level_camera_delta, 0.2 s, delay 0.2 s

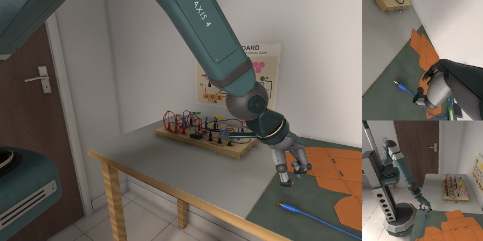R 247 290 420, 23 93 -29, 79 0 62, 11, tips 18 28 106, 18 65 108, 7 43 74. Base. Camera 364, -1 31 95, 100 3 0

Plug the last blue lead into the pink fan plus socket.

R501545496499500499501t500499501m500500500 B500500500
